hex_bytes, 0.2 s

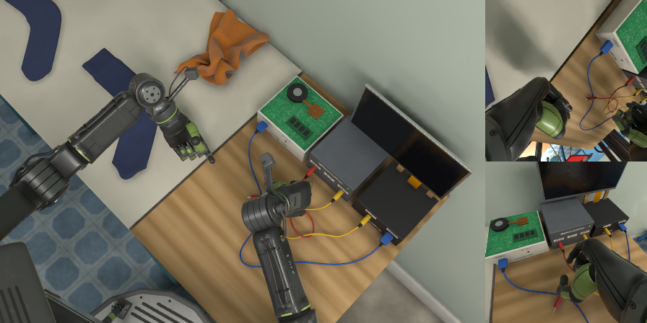R 98 1213 408, -23 84 49, 97 19 12, 14, tips 17 26 107, 17 67 108, 6 44 75, -10 40 66, -22 39 59. L -73 1205 466, 61 25 -75, -1 -95 -32, 0, tips 21 -44 80, 17 -48 125, 6 -44 74, -10 -40 66, -22 -39 59. Base. Camera 1294, 0 93 36, 100 0 0

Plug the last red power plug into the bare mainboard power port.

7EA7B080A8A6783659DAE800800800800800800800800800800800800800800800800800800800800800FFF800800800800800800800800800800800800800800800800800800
